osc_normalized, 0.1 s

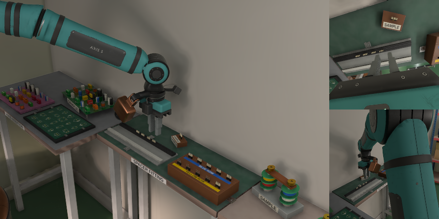R 832 164 67, 0 -1 -100, 74 -67 0, 22. Base. Camera 960 -1019 764, -7 88 -46, 100 8 1

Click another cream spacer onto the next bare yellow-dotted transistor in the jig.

[-0.002, 0.002, -0.011, 0.003, -0.002, 0.007, 0.60, 0.000, 0.000, 0.000]
